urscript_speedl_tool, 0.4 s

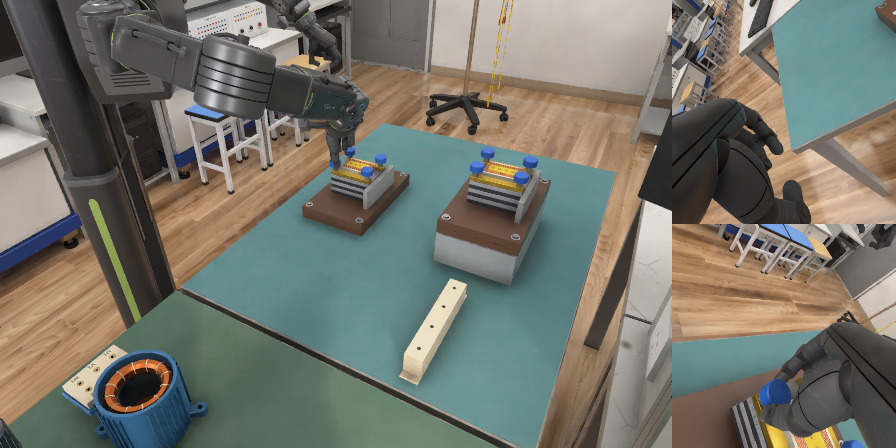R -19 508 944, -1 100 0, -10 0 99, 10, tips 12 24 105, 15 55 105, 5 38 59, -8 34 53, -17 33 48. L -46 436 1366, 0 100 0, -96 0 28, 16, tips 14 -20 90, 14 -59 92, 5 -36 62, -8 -34 55, -18 -33 50. Base. Camera 617, -2 58 81, 100 3 0

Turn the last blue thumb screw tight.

speedl(in_tool([0.000, 0.000, 0.000, 0.00, 0.00, 0.00]), a=5) # right
rq_move(202) # right
set_thumb([-0.024, -0.061, 0.017]) # right
set_index([0.000, 0.061, 0.016]) # right
set_middle([0.000, 0.000, 0.000]) # right
set_ring([0.000, 0.000, 0.000]) # right
set_little([0.000, 0.000, 0.000]) # right
speedl(in_tool([0.000, 0.000, 0.000, 0.00, 0.00, 0.00]), a=5) # left
rq_move(206) # left
set_thumb([0.000, 0.000, 0.000]) # left
set_index([0.000, 0.000, 0.000]) # left
set_middle([0.000, 0.000, 0.000]) # left
set_ring([0.000, 0.000, 0.000]) # left
set_little([0.000, 0.000, 0.000]) # left
set_base([0.000, 0.000, 0.000])
